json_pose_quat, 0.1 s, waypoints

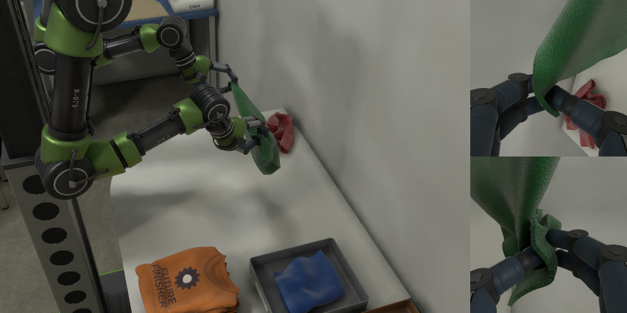R 449 -114 313, 82 31 -48, 45 17 87, 0, tips 0 -7 141, 12 6 144, -12 10 145. L 438 100 339, 85 -21 -48, -51 -13 -85, 0, tips 0 5 141, 12 -7 144, -12 -6 144. Base. Camera 61 -1103 1152, 23 72 -65, 95 -30 0
{"right": {"position": [0.449, -0.114, 0.313], "rotation": [0.287, 0.490, 0.708, 0.419], "gripper": 0.000, "thumb": [0.000, -0.007, 0.141], "index": [0.012, 0.006, 0.144], "middle": [-0.012, 0.010, 0.145]}, "left": {"position": [0.438, 0.100, 0.339], "rotation": [0.261, -0.610, 0.605, -0.440], "gripper": 0.000, "thumb": [0.000, 0.005, 0.141], "index": [0.012, -0.007, 0.144], "middle": [-0.012, -0.006, 0.144]}, "base": [0.000, 0.000, 0.000]}

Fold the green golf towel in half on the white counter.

{"right": {"position": [0.448, -0.110, 0.292], "rotation": [0.279, 0.489, 0.724, 0.399], "gripper": 0.001, "thumb": [0.000, 0.014, 0.129], "index": [0.012, -0.011, 0.135], "middle": [-0.012, -0.011, 0.135]}, "left": {"position": [0.441, 0.096, 0.371], "rotation": [0.324, -0.580, 0.631, -0.400], "thumb": [0.000, -0.015, 0.129], "index": [0.012, 0.010, 0.135], "middle": [-0.012, 0.010, 0.135]}, "base": [0.001, 0.001, 0.000]}
